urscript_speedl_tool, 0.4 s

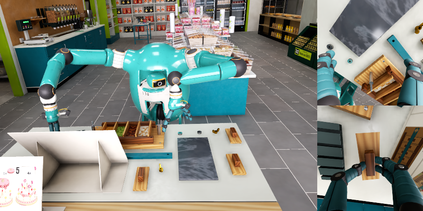R -538 590 1023, 1 100 -4, 28 -4 -96, 15, tips 0 -16 144, 12 16 146, -12 16 146. L 62 562 1035, 2 100 -1, -77 1 -64, 126, tips 0 87 138, 12 -85 140, -12 -85 140. Base. Camera 696, -2 40 91, 100 5 0

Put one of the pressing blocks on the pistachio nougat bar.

speedl(in_tool([0.128, 0.032, -0.037, 0.00, 0.05, -1.12]), a=5) # right
rq_move(254) # right
set_thumb([0.000, 0.000, 0.000]) # right
set_index([0.000, 0.000, 0.000]) # right
set_middle([0.000, 0.000, 0.000]) # right
speedl(in_tool([0.225, -0.084, -0.010, 0.02, 0.01, 0.60]), a=5) # left
rq_move(0) # left
set_thumb([0.000, 0.000, 0.000]) # left
set_index([0.000, 0.000, 0.000]) # left
set_middle([0.000, 0.000, 0.000]) # left
set_base([0.000, 0.000, 0.000])
